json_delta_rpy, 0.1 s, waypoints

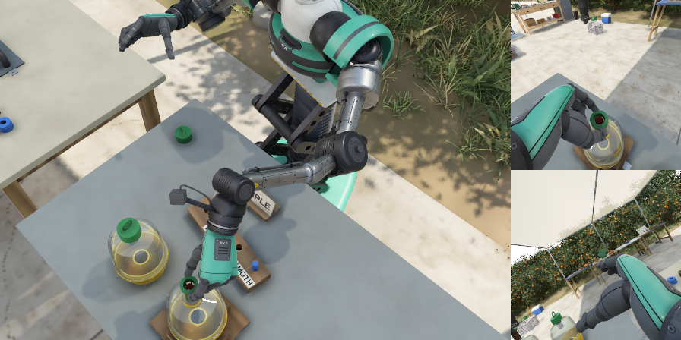R 497 -90 328, 58 80 -15, 78 -49 40, 96, tips 15 -12 123, 21 106 124, 4 106 125, -13 107 122, -28 104 102. L 714 473 252, 46 -19 -87, -38 -93 1, 18, tips 15 -24 124, 16 -69 125, 7 -45 62, -10 -42 56, -22 -42 51. Base. Camera 815 825 1153, -33 -46 -82, -82 57 1

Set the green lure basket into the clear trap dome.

{"right": {"position": {"x": 0.0, "y": -0.3, "z": -0.1}}, "left": {"position": {"x": 0.3, "y": 0.1, "z": -22.5}, "rotation": {"roll": -0.7, "pitch": -0.2, "yaw": 0.0}, "grip": 0.03, "thumb": {"thumb_x": 1.0, "thumb_y": -12.5, "thumb_z": -2.9}, "index": {"index_x": 1.6, "index_y": 11.9, "index_z": -2.9}, "middle": {"middle_x": 0.0, "middle_y": 0.0, "middle_z": -0.1}, "ring": {"ring_x": -0.1, "ring_y": -0.2, "ring_z": -0.1}, "little": {"little_x": 0.6, "little_y": 1.0, "little_z": 0.5}}, "base": {"forward": -0.1, "left": 0.0, "turn_left": 0.0}}
